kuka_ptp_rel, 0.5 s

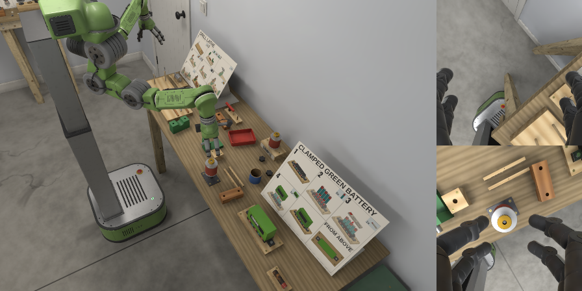R joints 53 -25 96 41 47 -130 108, 343 -547 204, 10 -13 -99, -41 -91 8, 46, tips 18 -31 147, 18 31 147, -18 31 147, -18 -31 147. L joints 33 -20 76 63 129 137 -128, 450 434 187, 17 11 -98, 71 -70 5, 126, tips 18 74 147, 18 -74 147, -18 -74 147, -18 74 147. Torso joints 812. Base. Camera -77 -1250 1113, 36 57 -74, 87 -49 4

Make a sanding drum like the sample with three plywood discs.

R: PTP_REL {A1 0.06, A2 -6.87, A3 -0.39, A4 13.73, A5 -2.65, A6 4.57, A7 -2.84}
R: GRIP(45.4)
L: PTP_REL {A1 -0.06, A2 0.09, A3 -0.06, A4 -0.05, A5 -0.02, A6 -0.01, A7 0.06}
